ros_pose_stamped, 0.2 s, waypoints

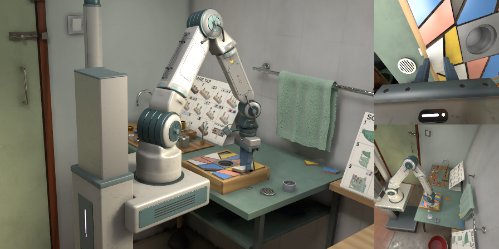R 461 -26 79, 0 -1 -100, 30 95 -1, 29. Base. Camera -771 -1030 717, 65 70 -29, 74 -67 3
pose: {position: {x: 0.4612, y: -0.0262, z: 0.0786}, orientation: {x: 0.153, y: 0.988, z: -0.004, w: 0.000}}
gripper: {position: 0.0289}
base: {forward: 0.0000, left: 0.0000, turn_left: 0.000}

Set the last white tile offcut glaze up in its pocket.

pose: {position: {x: 0.4617, y: -0.0256, z: 0.0731}, orientation: {x: 0.153, y: 0.988, z: -0.004, w: 0.001}}
gripper: {position: 0.0252}
base: {forward: 0.0001, left: 0.0000, turn_left: 0.000}
